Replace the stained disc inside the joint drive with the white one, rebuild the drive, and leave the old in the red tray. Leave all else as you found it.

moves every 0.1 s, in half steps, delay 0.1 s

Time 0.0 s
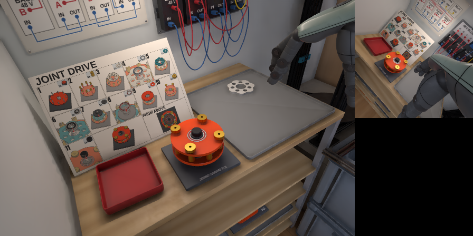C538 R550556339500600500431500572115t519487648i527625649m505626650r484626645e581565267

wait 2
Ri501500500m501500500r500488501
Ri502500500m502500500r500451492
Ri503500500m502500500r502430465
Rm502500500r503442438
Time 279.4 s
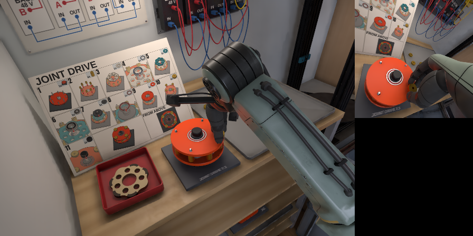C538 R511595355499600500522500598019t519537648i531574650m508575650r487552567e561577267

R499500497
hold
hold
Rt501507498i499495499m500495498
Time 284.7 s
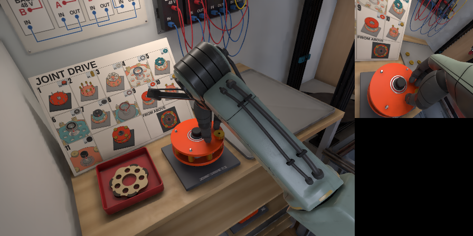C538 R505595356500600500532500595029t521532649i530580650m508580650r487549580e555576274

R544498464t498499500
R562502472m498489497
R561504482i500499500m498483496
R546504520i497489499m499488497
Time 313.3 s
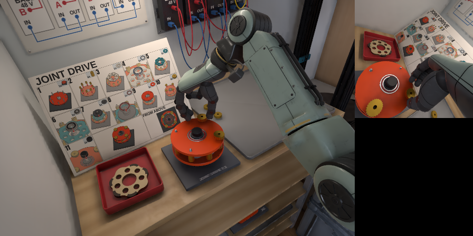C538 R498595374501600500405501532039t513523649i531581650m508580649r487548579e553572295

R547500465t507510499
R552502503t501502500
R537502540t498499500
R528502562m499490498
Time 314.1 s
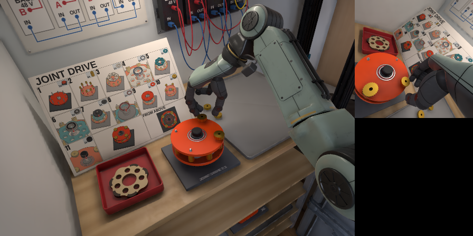C538 R504595381500600500405500532028t520532648i530582650m508577649r487548579e555571299

R468498462i500499500
R478498451i500502501
R484500448t508504500
R514502452t511510500
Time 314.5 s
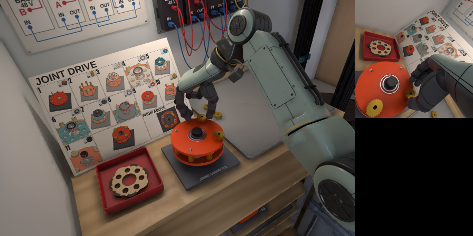C538 R498594374501600500405500532039t513523649i530580650m508580650r487548579e553572295

R547502465t507510499
R552502503t501502500
R537500542t498499500
R530502563m498491498
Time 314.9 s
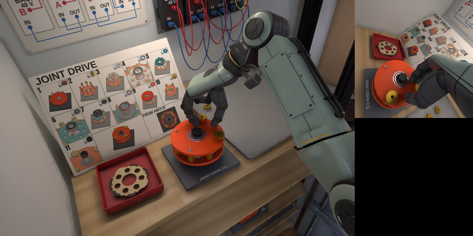C538 R504594369500600501405499531034t522533648i530581650m510592652r487548579e556574289

R521504562m498484496
R485502550i498490498m499487496
R450498530i498486497m500498499
R452498511i500495499m500503501
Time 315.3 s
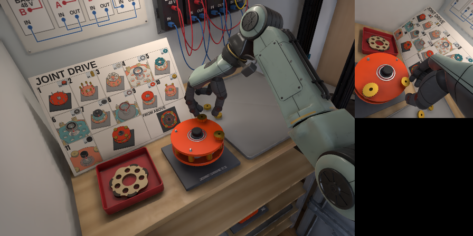C538 R504595381500600500405500532028t520532648i531581650m508577648r487548579e555571298

R476500503i500501500
hold
R502498501
hold
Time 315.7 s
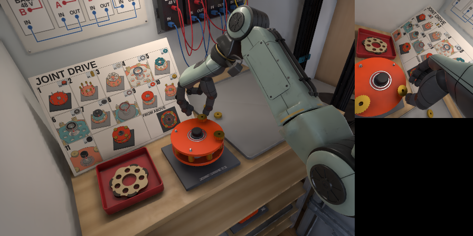C538 R499595382501600500405500532030t520532649i530580650m508580649r487548579e552570301

hold
R494502479
R491502459
R485502449
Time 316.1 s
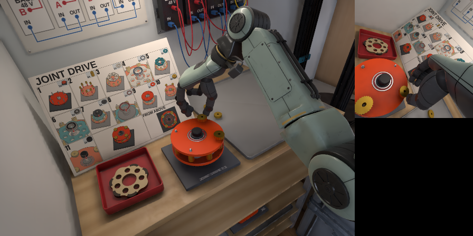C538 R499595379500600501405500532031t514531648i530581650m508580649r487548579e553571299

R484502446t509502500
R513502449t512509500
R549502466t507510499
R552502503t500503500
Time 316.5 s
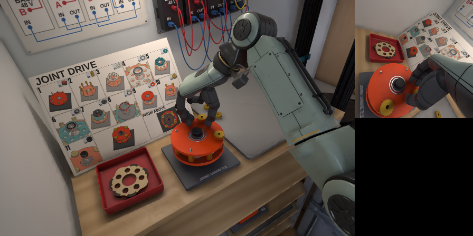C538 R500595369501600501405500532030t521531649i530581650m508580649r487548579e554573291

R535502539t498500500
R528502560m499490498
R522502560t499499500m499484496
R488502549t499499500i498490499m499488497
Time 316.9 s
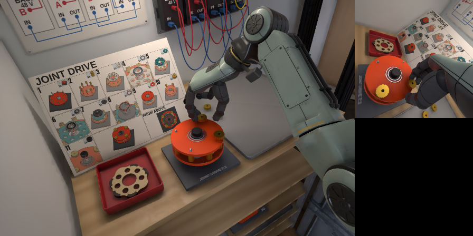C538 R506595376500600500405499531036t520533648i533591651m508583650r487548579e556573294

R449500527i498487498m500498499
R448498491i499495499m500503501
R468500462i499500500
R478500451i500502501
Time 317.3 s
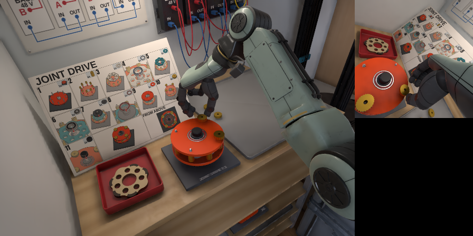C538 R499595379501600500405501532030t515530648i530579649m508579649r487548579e553571299

R484500448t508504500
R514502450t511510500
R548502463t507510499
R552502503t501503500
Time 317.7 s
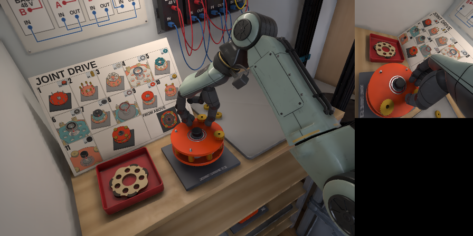C538 R500595369501600501405500532030t521532649i530581650m508581650r487548579e554573291

R537500542t498499500
R530502563m499491498
R521502564m498484496
R487500552i497491498m499486496
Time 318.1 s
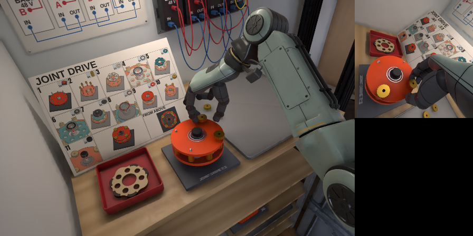C538 R506595376500600500405500531037t520532649i534592652m508584651r487548579e556573294

R451498528i497487497m500497499
R448498491i499496499m500502501
R468498462i500500501m500504501
R480500451i501502501
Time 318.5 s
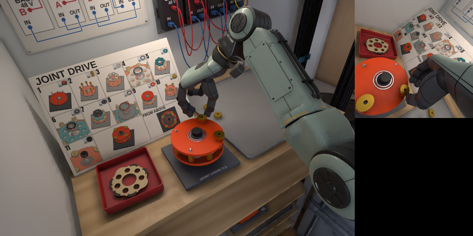C538 R499595379501600500405501532030t515530649i530579649m508579649r487548579e553571299

R481500449t508502500i501503500m500503500
R496502454t513504501i500504500m500503501
R517500474t510508499i500503500
R527500509t502501499
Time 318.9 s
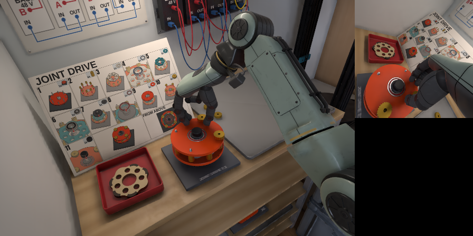C538 R498595370501600501405500532035t521528649i531583650m508583650r487548579e554573292

R524498535t498500500m500501500
R515500530
R504500512
hold
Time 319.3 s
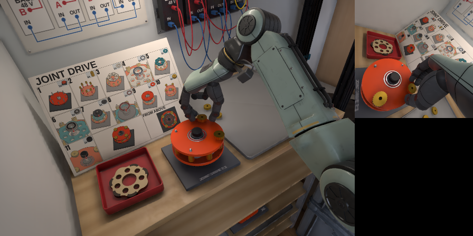C538 R502595375500600500405500532036t520529649i531584650m508584650r487548579e555572294

hold
R498504499
R498508499t499503500i500498500m500498500
Rt499506500i500495500m500494500
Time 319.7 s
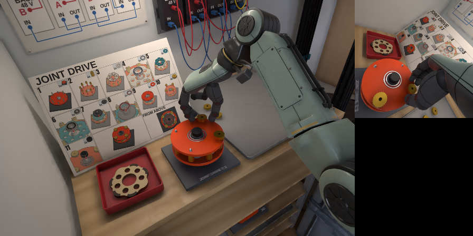C538 R502595374500600500405500532036t520529649i531584650m508584650r487548579e554572294

Ri500495500
Rt500506500i500495500m500494500
Rt500505500i500495500m500494500
Rt500500499i500495500m500494500
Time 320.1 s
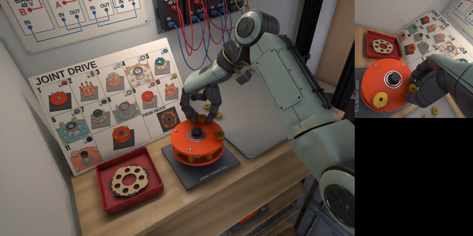C538 R502596374500600500405500532023t519535649i531578650m508577650r487548579e555573294

Rt500499499i500494500m500500499
Ri500497500
Rt502520495i499493497m500490496r500500499
Rt504535488i498487494m499482493r500500496
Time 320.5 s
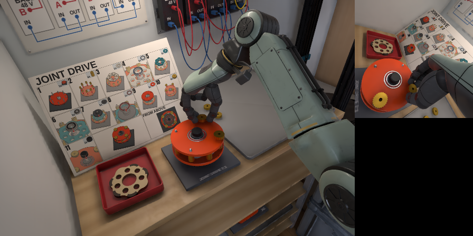C538 R501596374500600500405500532022t519534648i531573650m508576650r487548579e555573294

R500500500500504500500t503532489m499484494
R500500500500520500500t504535486i497485494m499482492r500500496
R498498499500538500500r500500497
R498498499500546500500r500500497
